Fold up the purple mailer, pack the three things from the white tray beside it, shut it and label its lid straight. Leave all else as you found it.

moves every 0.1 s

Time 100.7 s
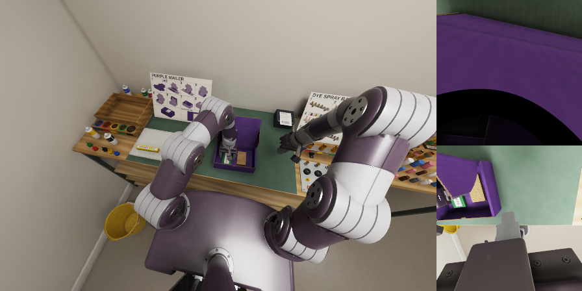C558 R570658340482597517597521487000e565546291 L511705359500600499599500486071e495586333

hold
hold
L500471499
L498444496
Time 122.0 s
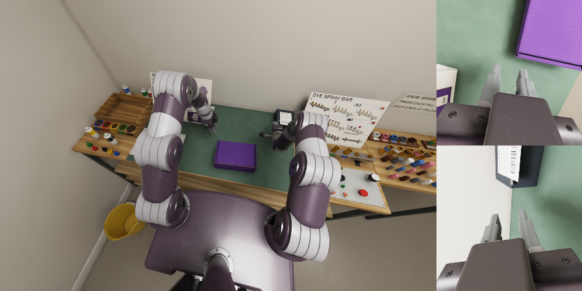C558 R586681401519537591509592461030e570594325 L492669382526596503490506401028e468564332

R512507506517504515500
R504502501
hold
hold
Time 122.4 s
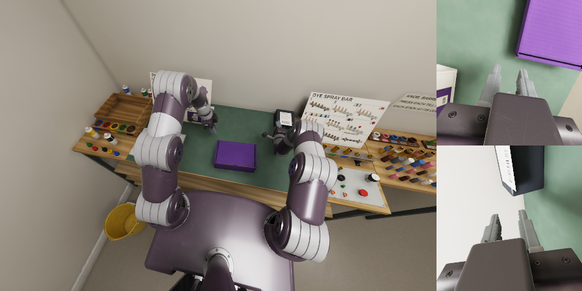C558 R589683403518526595495597475030e572603325 L491669381526596503490506401028e467564332

hold
hold
R500498499
hold
hold
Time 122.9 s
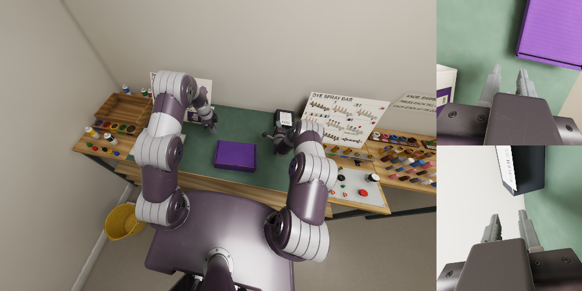C558 R589683403518525595496597475030e572603325 L491669382526596503490506401028e467564332

hold
B498496500
B492485500
B484472500
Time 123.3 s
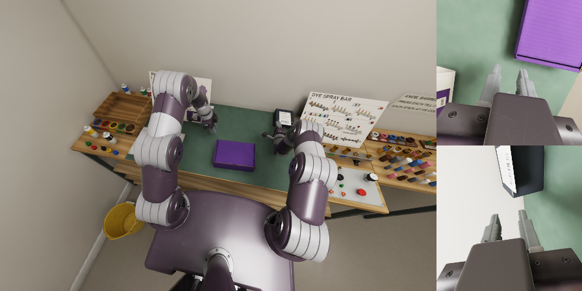C558 R590683402518526595496597475030e574603324 L492670381527596503490506401028e469564331

R504498496 B479463500
B480463500
B485471500
B492486500
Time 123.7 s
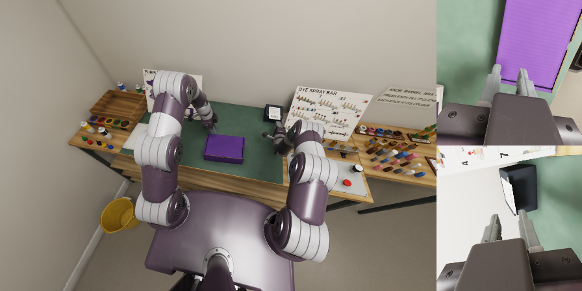C558 R588682404518525595495597475030e569603329 L490668383526597504490507401028e464564335

hold
hold
hold
hold
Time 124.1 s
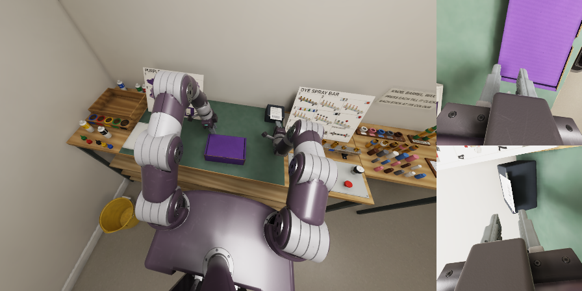C558 R590683403518526595496597475030e574603324 L492670381527596503490506401028e469564331

hold
hold
hold
hold
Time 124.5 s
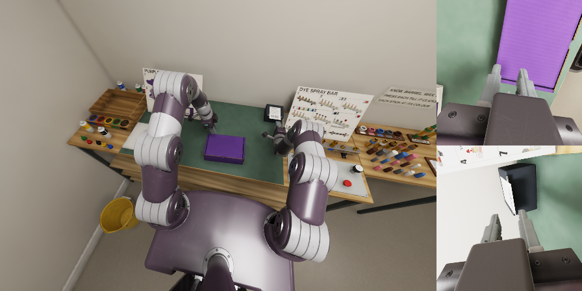C558 R589683403518525595495597475030e572603326 L491669382526596503490506401028e467564332

hold
hold
R503505513
R506511528500501500500
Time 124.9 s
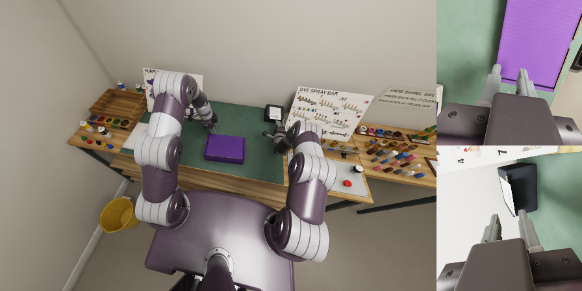C558 R590684408518525595496597475030e573604326 L491669382526596503490506401028e468564333

R506513535
R506512534
R505508529
R504503523
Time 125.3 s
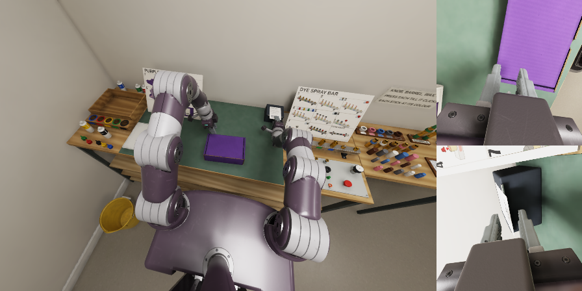C558 R593689420519525595495597475030e571616327 L491669381526596503490506401028e468564332

R502500513
hold
hold
R499498499500500500470
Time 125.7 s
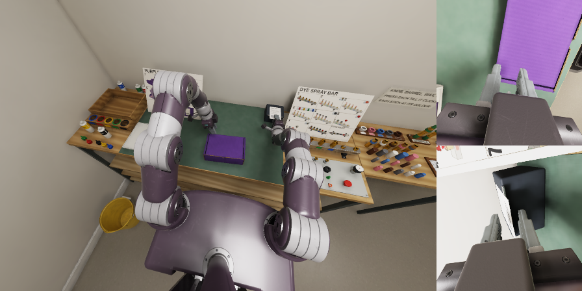C558 R593689424519526595495597475028e571619328 L491669381526596503490506401028e468564332

hold
hold
hold
hold
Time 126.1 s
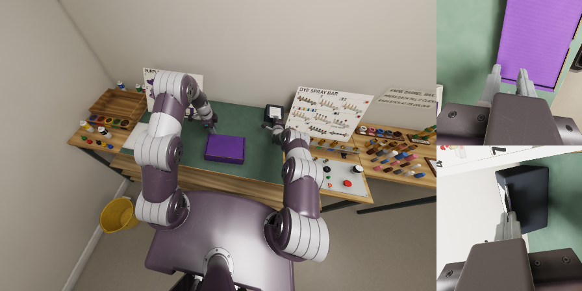C558 R593688424519524595495597476000e571619328 L492669382526596503490506401028e468564333

hold
R498495493496500501500
R496485486494500501500
R491475476494500501500
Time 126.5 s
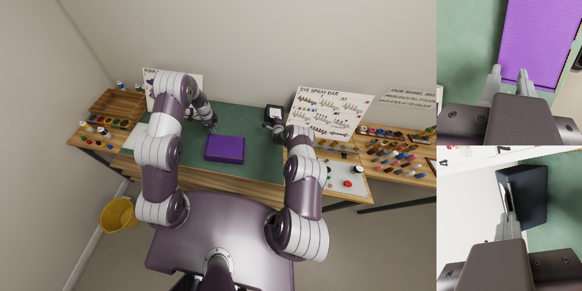C558 R592685420519529594494596471000e571612327 L491670381526596503490506401028e467564331

R487466472495500501500
R480465467496500501500
R473467463496499500500
R466474460497499500500
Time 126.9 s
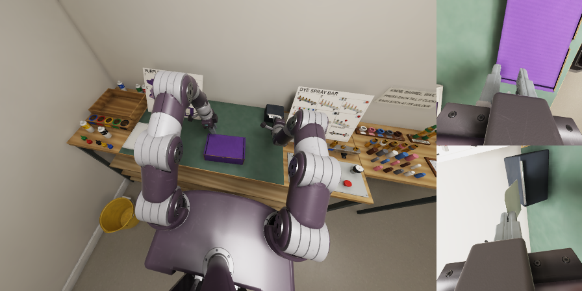C558 R583671406518535592493594466000e568590325 L491669382526596503490506401028e468564332

R461482459497498501500
R458489458
R455494458498498500500
R454496459498497500500
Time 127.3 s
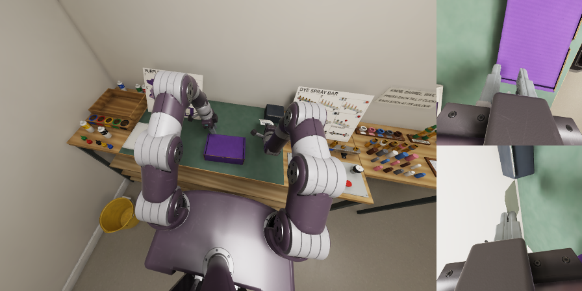C558 R565667388515538591494592462000e557578321 L492669382526596503490506401028e468564332

R454496460499497500500
R454497460499498500500
R453498461499498501500
R450499465499498501500
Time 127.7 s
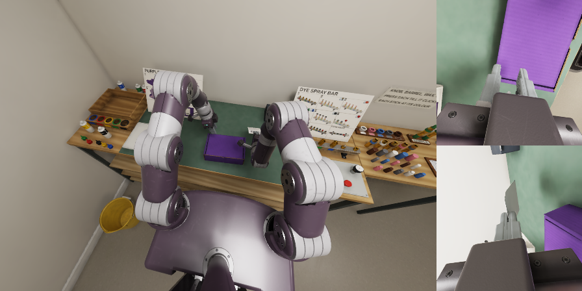C558 R546666372512540591494592460000e542574317 L492669382526596503490506401028e468564332

R447500469498498500500
R444502474
R442503479498499500500e444501482 Le500501500
R442505481
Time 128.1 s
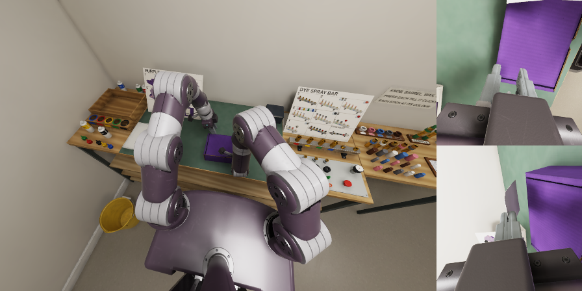C558 R523667362511543590495590458000e520574310 L492669382526596503490506401028e468564333

R446505483498500501500
R466503489
hold
R500499499
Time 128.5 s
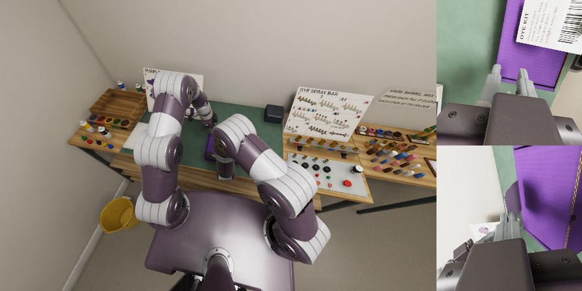C558 R511669358511544589495590457000e508574303 L492669382527596503490506401028e468564333

hold
R501501499 L503500498
R500511498499500500500 L516503492499500500500
R499522496497500500500 L531507486497501500500
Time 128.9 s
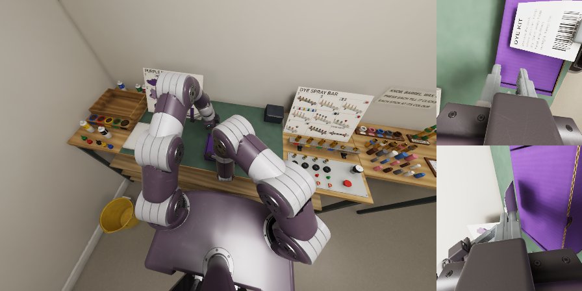C558 R511672358511545589495589455000e507576304 L496671380527596502490505401028e470564333

R500528494495500501500 L539510483497501500500
R500528493494500501500 L539511484497501499500
R500525495493500501500 L533514485497501499500
R500520497494499501500 L526517488
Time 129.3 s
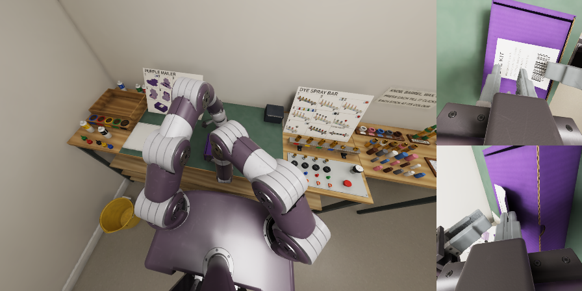C558 R511683356511553584494585448000e505583306 L511677374527596497488500401028e479568333

R500511499 L515522491
L506523496
R500499499499500500500 L501520497
L499515498
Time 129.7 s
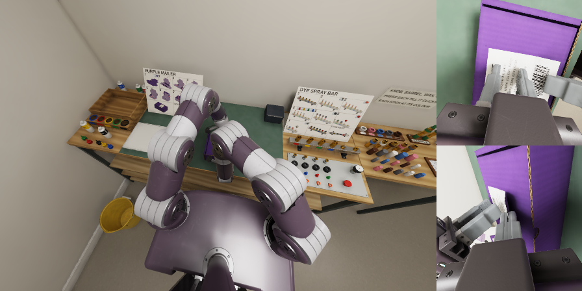C558 R511685356510555583494584446000e505585307 L514686372527596497488500401028e482575334

L500509499
R501499498500500500513 L500505499
R501497498
R501496498 L500503499499500500500
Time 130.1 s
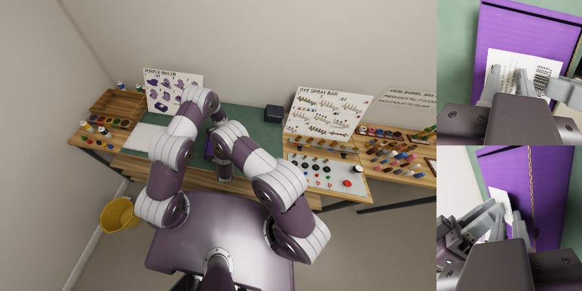C558 R511685356510555583494584446013e506584307 L514687373527596497488501401028e483576336

R500496499
R502498498
R508496488
R517493479
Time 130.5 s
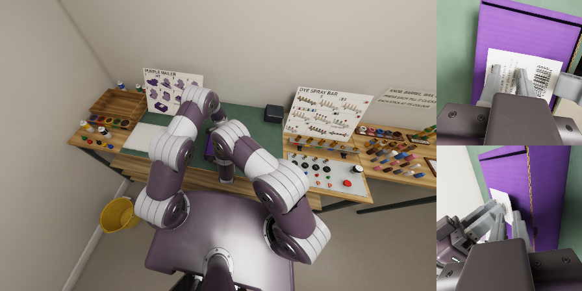C558 R513683353510555583494584446013e506583307 L514687373527596497488500401027e482577336

R532489481
R546486489500500500540
R552483496500500500540
R553480499500501500540 L500501497
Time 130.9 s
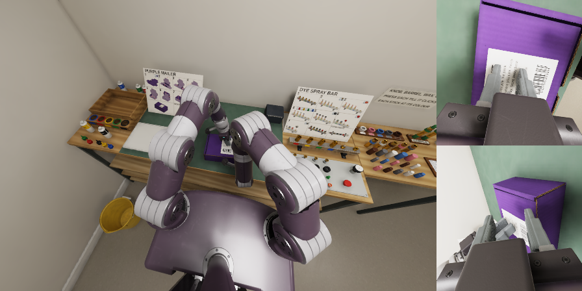C558 R532677349509555583494583445054e518578310 L513687373527596497488500401028e482577336

R551478501499501500540 L499492489
R550477501499500500537 L498484479
R550476500499500500500e562474500 L497488473e499486490
R547478499 L497501473
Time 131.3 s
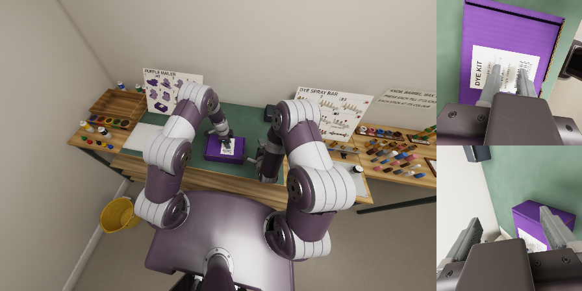C558 R553668350509557582493582444094e544568312 L512684364527596497488500401028e482571331

R530486499499501499500 L498511482
R511495500 L498513493
L498508499
hold
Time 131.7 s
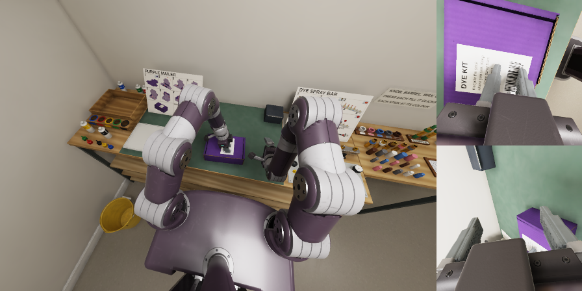C558 R558666350510557581493582443094e552564310 L512688362527596497488500401028e482573331

hold
hold
L496482501
L490464504500500500540
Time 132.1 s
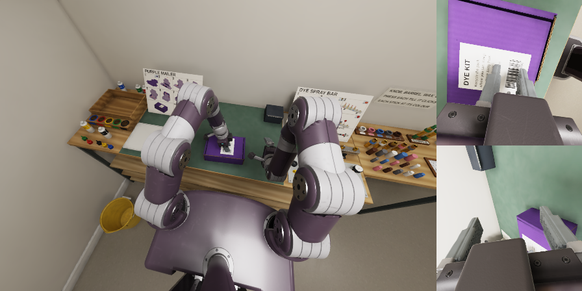C558 R558666350510557581493582443094e552564310 L511683362527596497488500401028e481571330

L478461509501499500540
L466470513501499500540
L459477517501500500531
L456481519502500500500
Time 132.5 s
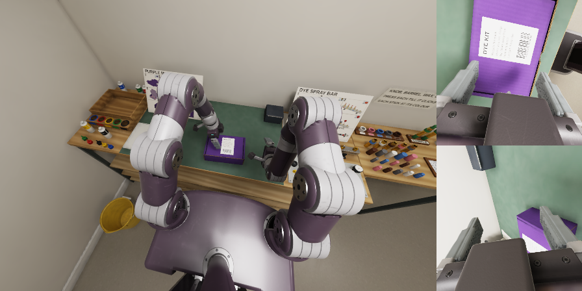C558 R558666350510557581493582443094e552564310 L497672368528596499488502401094e472562328

L456482520
L456482519502499500500
L456482519
L455482519502499501500
